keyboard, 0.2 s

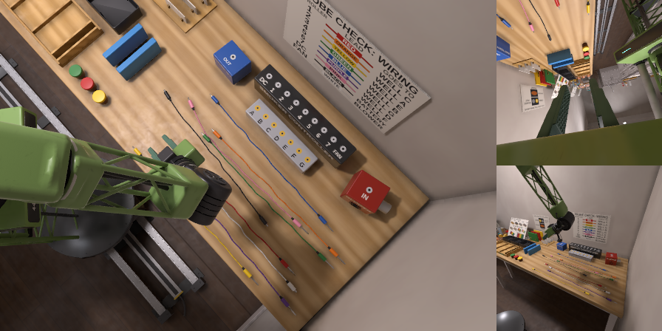R -245 882 202, -56 60 58, -72 -1 -69, 34. Camera 1188, -3 99 17, 100 3 0

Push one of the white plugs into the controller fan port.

> d5 f33 w2 i1 e1 j1
